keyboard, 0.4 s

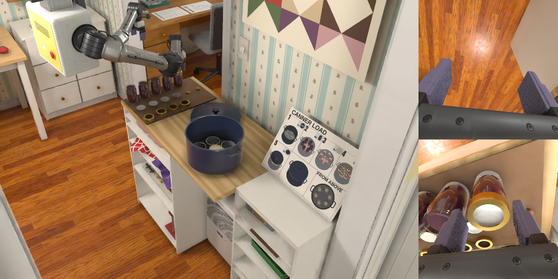R -188 1121 2100, 0 100 0, 88 0 47, 64. L -452 1059 2428, 0 100 0, 66 0 -76, 94. Base. Camera 2083, 0 62 79, 100 0 0

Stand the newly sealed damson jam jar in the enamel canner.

R> a1 r2 q45
